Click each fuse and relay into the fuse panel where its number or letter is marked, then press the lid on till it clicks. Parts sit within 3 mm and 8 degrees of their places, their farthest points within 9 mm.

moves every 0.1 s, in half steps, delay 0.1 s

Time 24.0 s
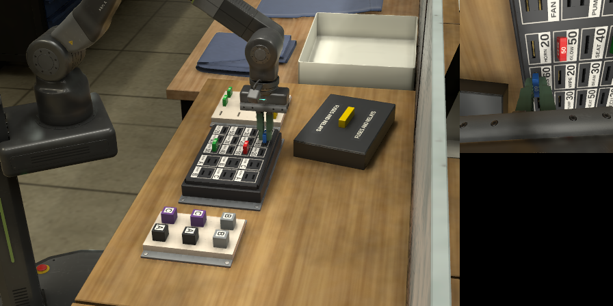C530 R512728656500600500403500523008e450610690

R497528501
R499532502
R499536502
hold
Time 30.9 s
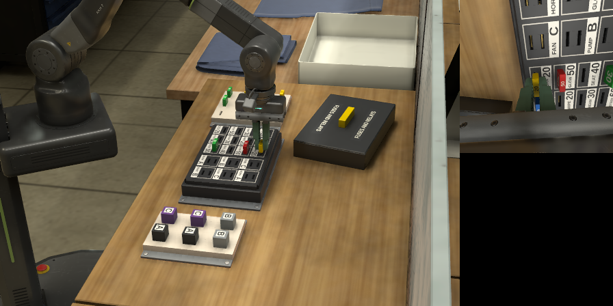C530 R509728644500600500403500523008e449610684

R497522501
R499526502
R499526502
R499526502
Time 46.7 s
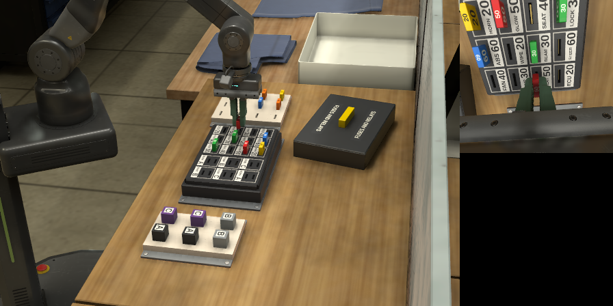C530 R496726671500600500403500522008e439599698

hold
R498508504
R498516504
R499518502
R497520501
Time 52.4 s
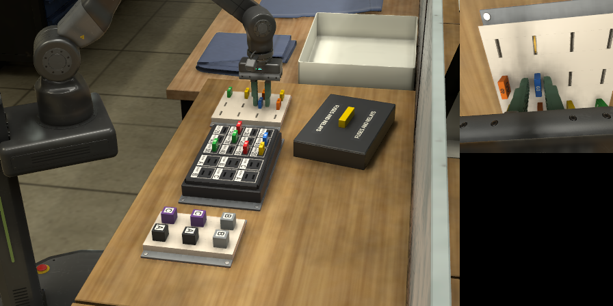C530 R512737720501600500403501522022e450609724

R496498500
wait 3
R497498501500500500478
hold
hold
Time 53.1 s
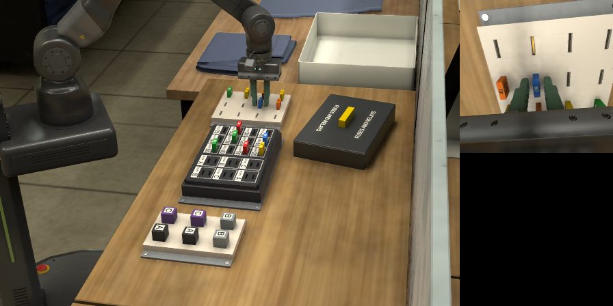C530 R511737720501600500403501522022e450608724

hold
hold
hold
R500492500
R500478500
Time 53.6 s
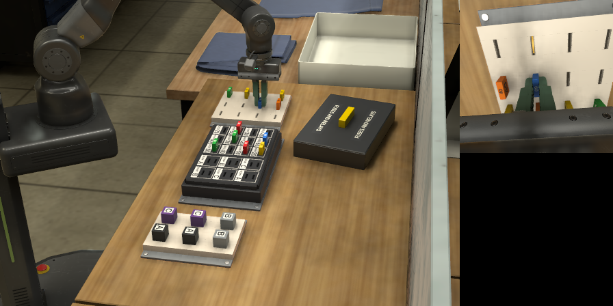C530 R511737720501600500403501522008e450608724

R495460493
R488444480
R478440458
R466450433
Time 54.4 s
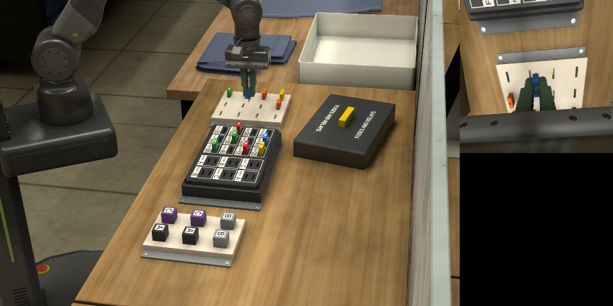C530 R502721701501600500403501522008e437597713

R455498409
R455498409
R455500409499500502500
R456502407
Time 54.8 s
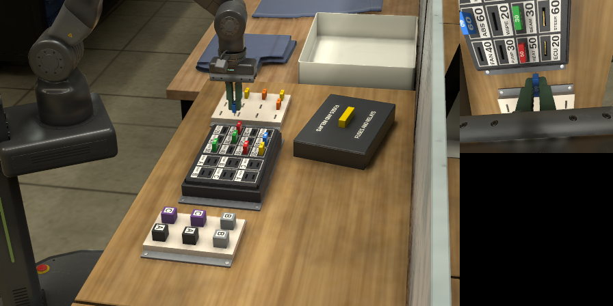C530 R494721683501600500403501522008e432595703

R461508421
R473518446
R484522471
R492518489
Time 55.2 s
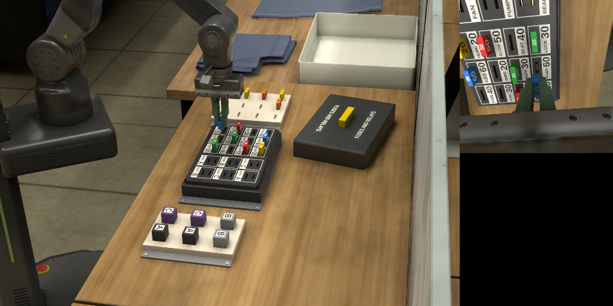C530 R484723663500600500403500522008e431595695

R498510499
R499504502
hold
hold
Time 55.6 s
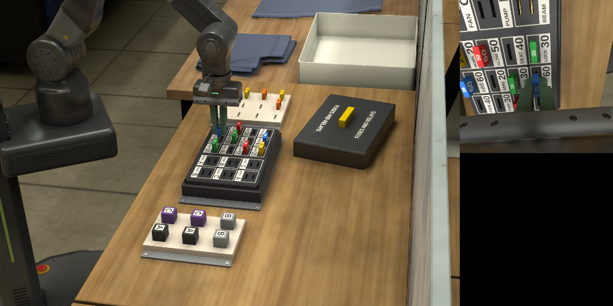C530 R484726661500600500403500522008e433596694

hold
hold
hold
R498498504
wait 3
R497506501
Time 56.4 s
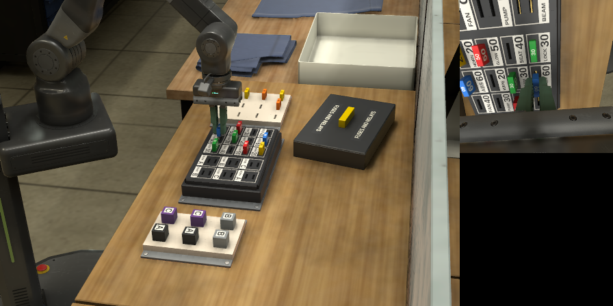C530 R484726662500600500403500522008e433596694

R497514501
R499518502
R499518502
R499520502
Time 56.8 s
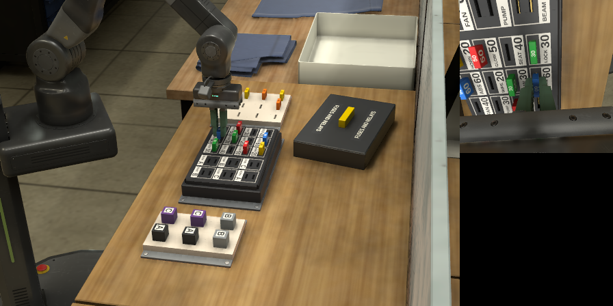C530 R484728662500600500403500522008e434597693

R499522502
R499526502
R499530502
R500500500
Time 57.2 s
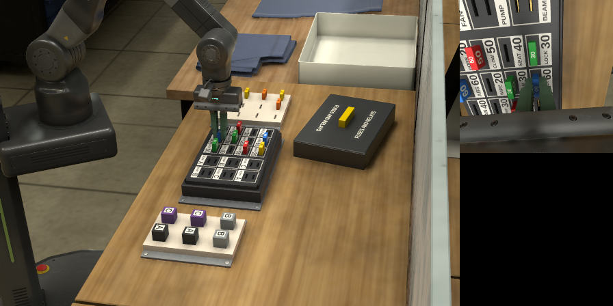C530 R484730662500600500403500522008e436598693

hold
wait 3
R499496502
R496492503
R496492503502500501500
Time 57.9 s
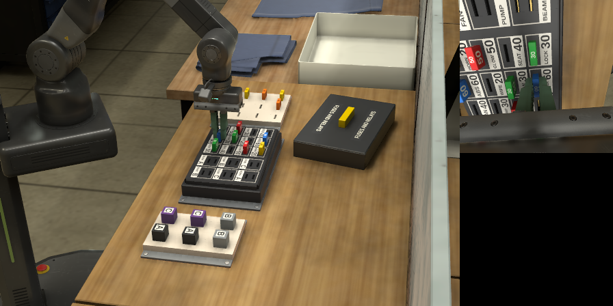C530 R484730662500600500403500522008e436598693

hold
hold
R496492503501500498514
hold
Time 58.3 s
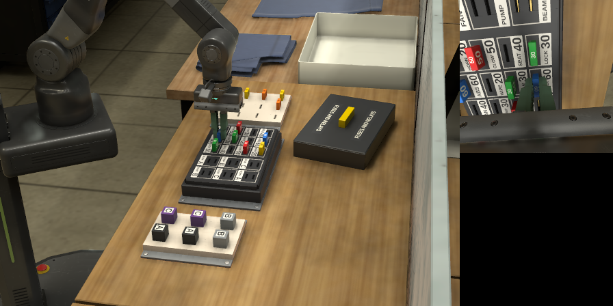C530 R484730662499600500403499522008e436598693

hold
hold
hold
hold
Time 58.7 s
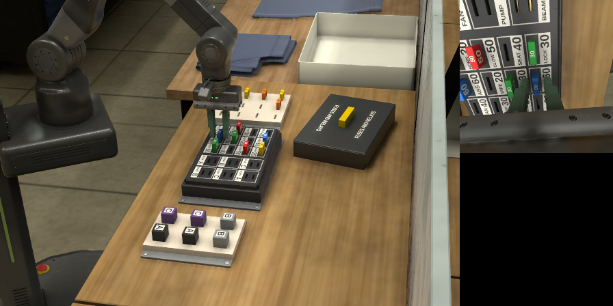C530 R484728662500600500403500522022e435597693

R498498499
R497484501
R500472504
R510464519
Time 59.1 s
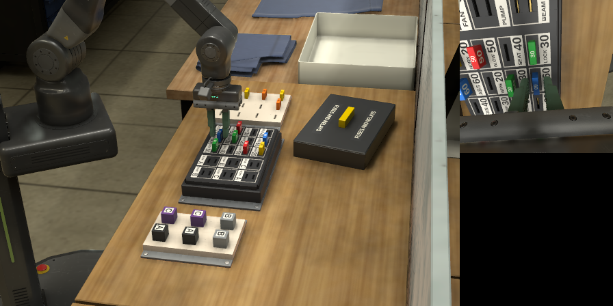C530 R484727662500600501403500522022e434597693

R524462536
R537474557
R548490574
R554498580
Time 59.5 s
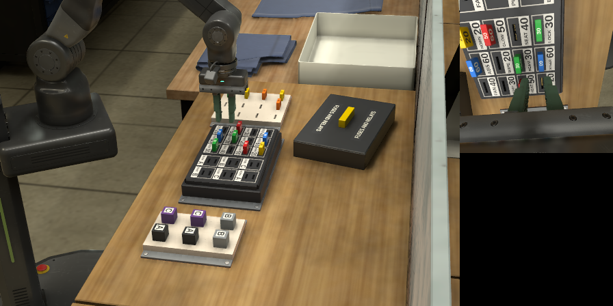C530 R489720669500600500403500522022e432595698

R554500580
R554498580
R554498580500500500500
R554500580
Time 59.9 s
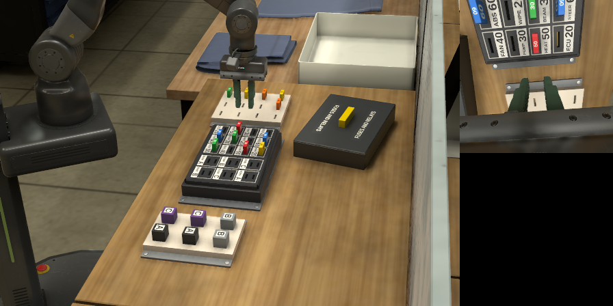C530 R501720687500600500403500522022e437598707

R554500580
R552504579
R551512576
R547530572
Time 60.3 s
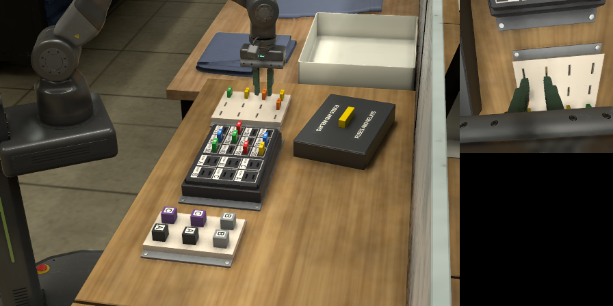C530 R514721705499600500403499522022e444602715

R540546561
R524554536
R507552513
R499538502
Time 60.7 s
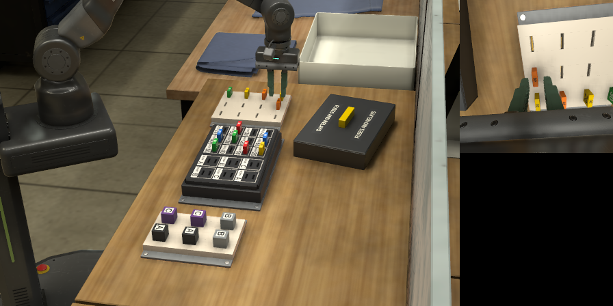C530 R522729717499600500403499522022e453611722

R498522499
R498508499
hold
hold
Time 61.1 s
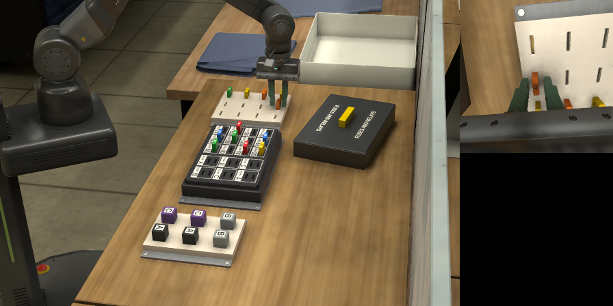C530 R523736718499600500403499522022e456614723

hold
hold
hold
R498498499
hold
hold
hold
R498498499500500500478
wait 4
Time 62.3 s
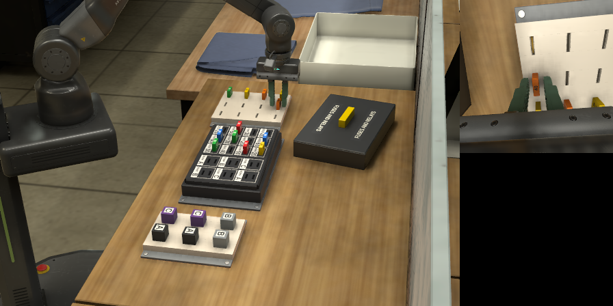C530 R523736717499600500403499522014e456614722

hold
R497492501
R497478501
R494458494
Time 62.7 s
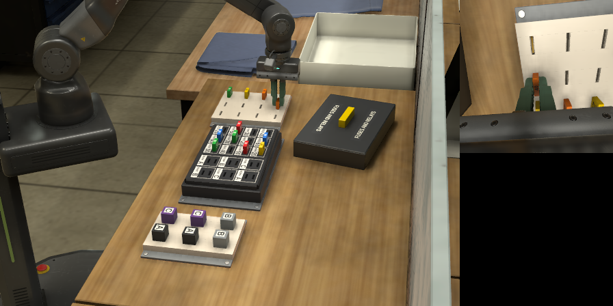C530 R523735717499600500403499522008e456613722

R489438483
R478434461
R468444434
R460458416
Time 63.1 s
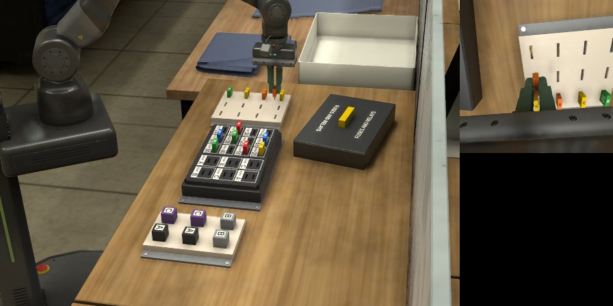C530 R520723711500600500403500522008e449607719

R457472408
R455484404
R453492403
R452496405498500499500
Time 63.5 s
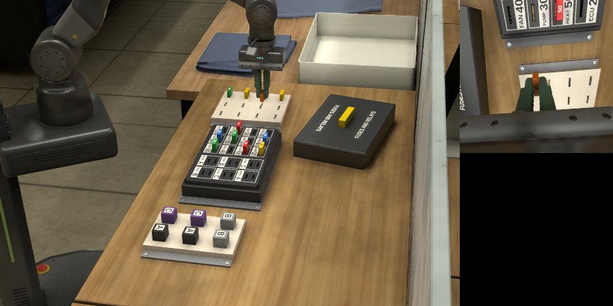C530 R512718693500600501403499522008e442600709

R454498406
R454498406
R453498403
R453502403
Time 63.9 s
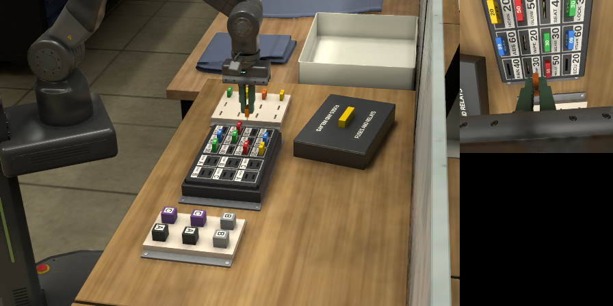C530 R500717669500600500403500522008e437598699

R454510406
R460520423
R472530451
R486530476
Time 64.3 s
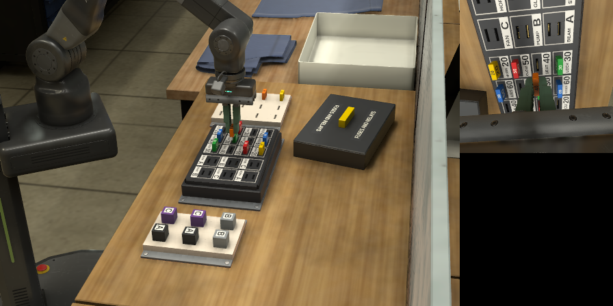C530 R492720651500600501403500523008e435599689

R495520493
R498510499
R499504502
hold
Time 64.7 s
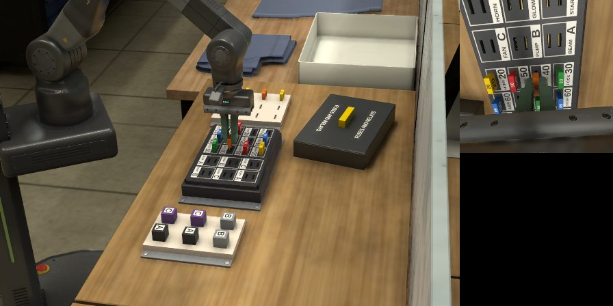C530 R490725648500600500403500522008e437601686

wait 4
R498498504
hold
hold
R497498501
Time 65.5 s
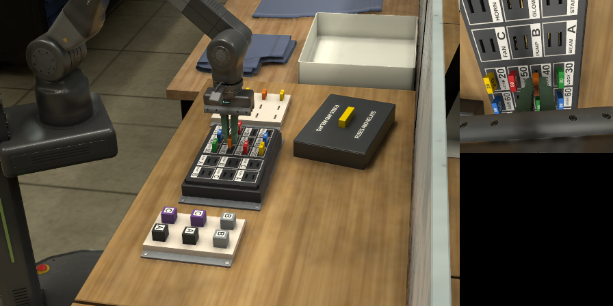C530 R490725648500600500403500522008e438601687

hold
R497500501
R497506501
R497514501
R497516501
R497518501
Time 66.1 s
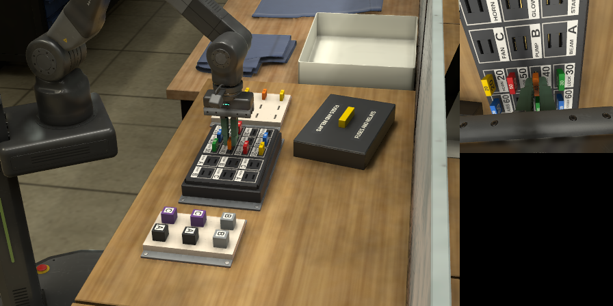C530 R490727648500600500403500522008e438601686

R499522502
R499522502
R499528502
R499530502500502500500
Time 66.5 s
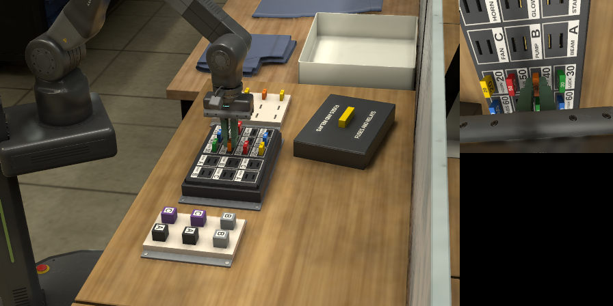C530 R490728648500600500403500522008e439602686

R499530502
hold
R499514502
R497500501
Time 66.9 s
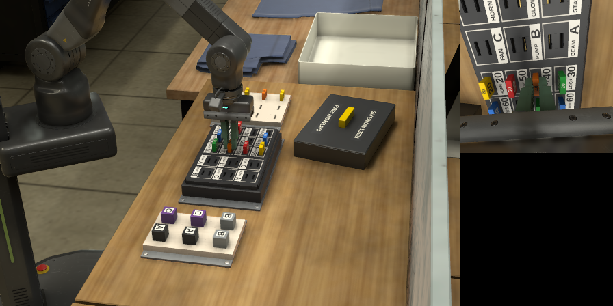C530 R490729648500600500403500523008e440603685

R497496501
hold
hold
R499496502500500500514
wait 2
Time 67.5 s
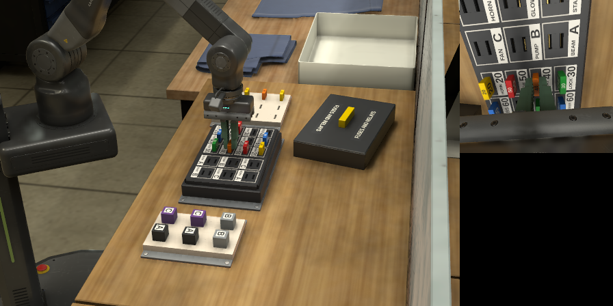C530 R490729648500600500403500523008e439602686

hold
hold
hold
R496490503
R496476503
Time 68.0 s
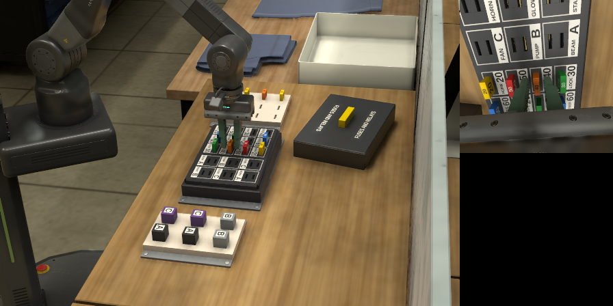C530 R490728648500600500403500523022e439602686

R498466517
R498464545
R498472574
R497486597
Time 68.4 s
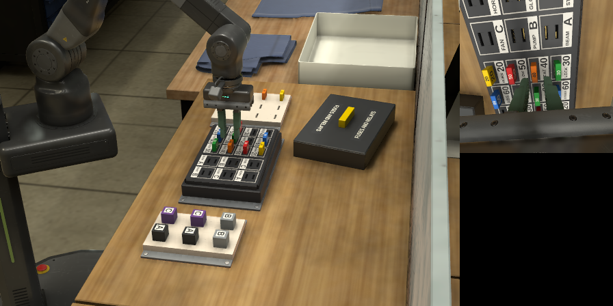C530 R490723651500600500403500523022e435598690

R496496607
R496498610
R497498608
R497498608
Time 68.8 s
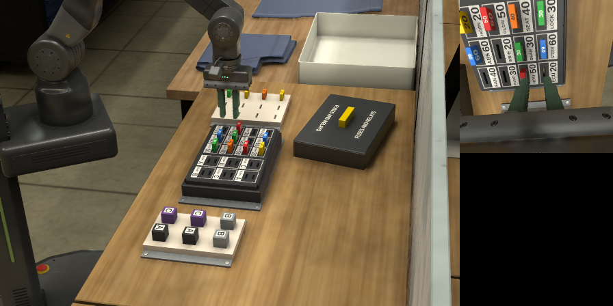C530 R490720672500600500403500523022e432595701

R496498610
R496500610
R498500611
R499498609
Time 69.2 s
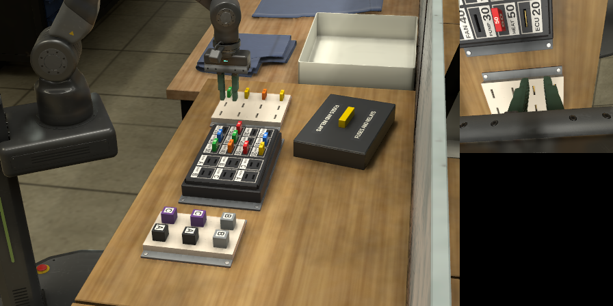C530 R490720696500600499403500523022e429593712

R497500608
R497506608
R498522604
R498540595
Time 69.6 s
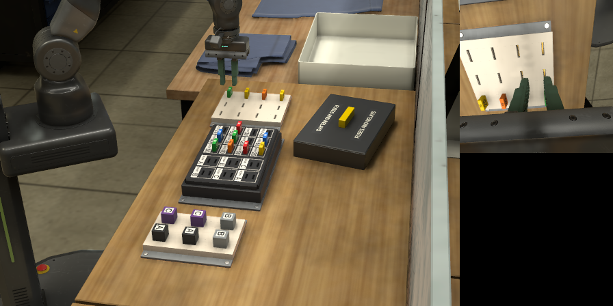C530 R490721721500600499403500523022e428593723

R498554570
R499560534
R500552509
R497534501
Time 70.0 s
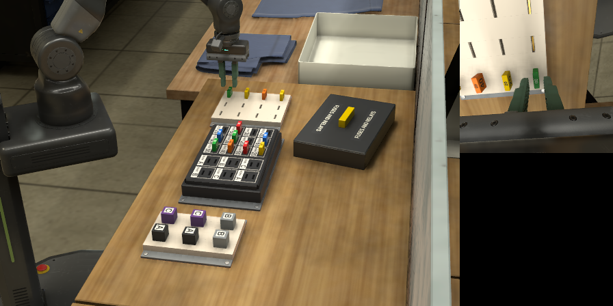C530 R490732739500600499403500523022e435599733

R498516499
hold
hold
R498498499
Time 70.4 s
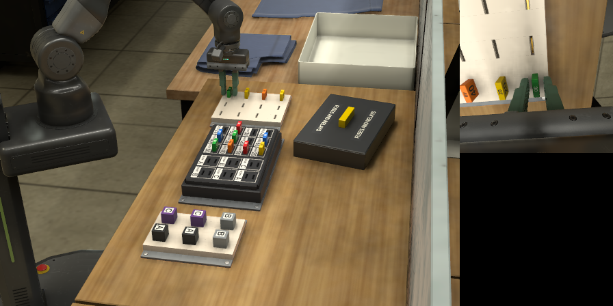C530 R490737739500600500403500523022e438602735

hold
hold
hold
R499500497
hold
hold
hold
R498498499500500500478
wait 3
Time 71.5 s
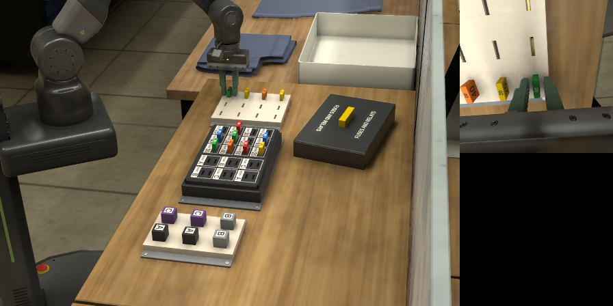C530 R490737739500600500403500523022e438602735

hold
hold
hold
hold
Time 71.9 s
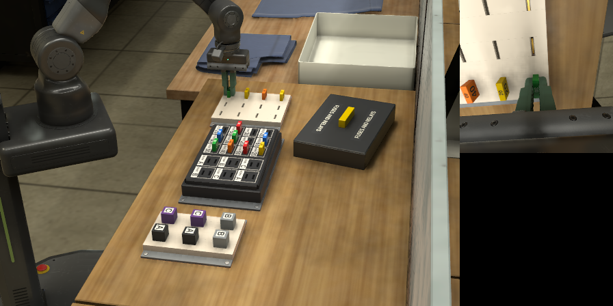C530 R490737739500600500403500523008e438602735

R498492499
R498478499
R499460493
R501444482
R506442460
